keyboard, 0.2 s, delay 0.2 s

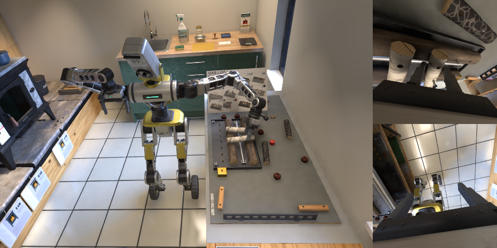R -434 697 1094, 0 100 0, -100 0 5, 110. L 269 955 1116, -34 88 -34, 10 -33 -94, 45. Base. Camera 1037, -5 60 80, 100 9 0

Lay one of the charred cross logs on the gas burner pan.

L> d2 r6 w2
